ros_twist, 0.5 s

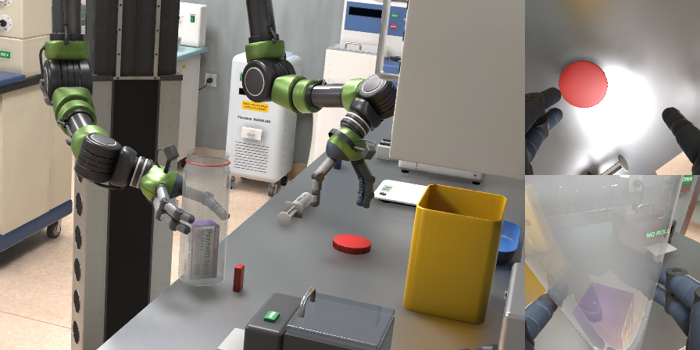R 638 -103 1037, 87 37 -31, 41 -91 5, 79, tips 0 -54 145, 12 42 146, -12 43 147. L 533 257 1011, 11 -8 -99, 1 -100 8, 103, tips 0 61 145, 12 -59 146, -12 -59 147. Camera 2013 -704 1575, -85 44 -29, 44 89 8

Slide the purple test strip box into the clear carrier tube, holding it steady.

right_twist: {linear: {x: -0.003, y: 0.000, z: -0.032}, angular: {x: 0.01, y: 0.05, z: -0.03}}
right_gripper: {position: 0.064}
right_thumb: {thumb_x: 0.000, thumb_y: 0.000, thumb_z: 0.000}
right_index: {index_x: 0.000, index_y: 0.000, index_z: 0.000}
right_middle: {middle_x: 0.000, middle_y: 0.000, middle_z: 0.000}
left_twist: {linear: {x: -0.002, y: 0.039, z: -0.070}, angular: {x: 0.09, y: -0.06, z: -0.03}}
left_gripper: {position: 0.103}
left_thumb: {thumb_x: 0.000, thumb_y: 0.000, thumb_z: 0.000}
left_index: {index_x: 0.000, index_y: 0.000, index_z: 0.000}
left_middle: {middle_x: 0.000, middle_y: 0.000, middle_z: 0.000}
